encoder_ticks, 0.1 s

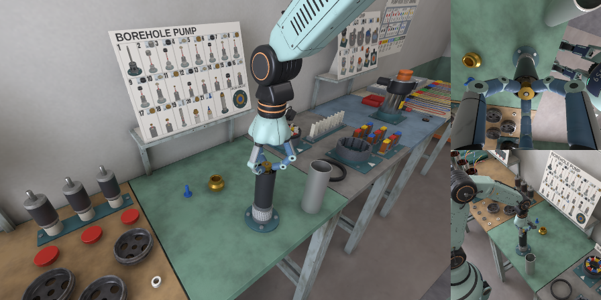R joints 3 8 119 0 45 -164, 384 -19 992, 0 -1 -100, -95 32 0, 22, tips 0 -18 133, 16 9 134, -17 10 133. Torso joints 269. Base. Camera 75 308 1336, 70 -46 -55, -57 -82 -3
2077,2142,3400,2048,2559,183,22,0,-18,133,16,9,134,-17,10,133,269,0,0,2048

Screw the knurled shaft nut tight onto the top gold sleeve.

2077,2143,3400,2049,2558,296,7,0,-14,129,8,5,128,-9,5,128,269,0,0,2048
